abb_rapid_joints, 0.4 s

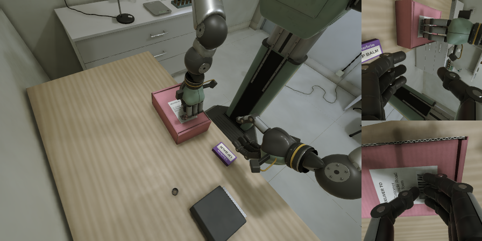R joints 98 1 -119 74 -64 16 83, 568 9 99, 0 -1 -100, 15 99 -1, 5, tips 0 -12 145, 23 11 147, 0 10 146, -23 11 147. L joints 103 56 -126 88 -29 56 -136, 548 213 211, -12 -82 -57, -9 -56 82, 49, tips 0 34 145, 23 -33 147, 0 -33 146, -23 -32 146. Torso joints 772. Base. Camera 880 279 625, -41 -39 -82, -78 62 10
T_ROB_R: MoveAbsJ [98.1,0.5,-119.5,73.8,-64.0,15.6,83.2], vmax, fine, tool0;
T_ROB_R: g_MoveTo 4.6;
T_ROB_R: Set_thumb [0.0,-12.0,144.7];
T_ROB_R: Set_index [23.0,10.7,146.6];
T_ROB_R: Set_middle [0.0,10.3,146.2];
T_ROB_R: Set_ring [-23.0,10.7,147.0];
T_ROB_L: MoveAbsJ [103.4,55.9,-126.0,87.9,-29.5,56.1,-135.9], vmax, fine, tool0;
T_ROB_L: g_MoveTo 49.4;
T_ROB_L: Set_thumb [0.0,34.5,144.5];
T_ROB_L: Set_index [23.0,-33.2,146.8];
T_ROB_L: Set_middle [0.0,-32.7,146.4];
T_ROB_L: Set_ring [-23.0,-32.4,146.3];
Set_torso [771.9];
Set_base [0.0,0.0,0.0];

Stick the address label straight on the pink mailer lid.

T_ROB_R: MoveAbsJ [96.7,0.0,-120.0,72.3,-63.2,15.1,82.7], vmax, fine, tool0;
T_ROB_R: g_MoveTo 4.9;
T_ROB_R: Set_thumb [0.0,-12.0,144.8];
T_ROB_R: Set_index [23.0,10.6,146.8];
T_ROB_R: Set_middle [0.0,11.2,147.2];
T_ROB_R: Set_ring [-23.0,10.1,146.5];
T_ROB_L: MoveAbsJ [103.2,55.7,-126.0,87.6,-29.4,56.2,-135.8], vmax, fine, tool0;
T_ROB_L: g_MoveTo 50.3;
T_ROB_L: Set_thumb [0.0,34.7,144.5];
T_ROB_L: Set_index [23.0,-33.3,146.8];
T_ROB_L: Set_middle [0.0,-33.4,146.4];
T_ROB_L: Set_ring [-23.0,-32.6,146.3];
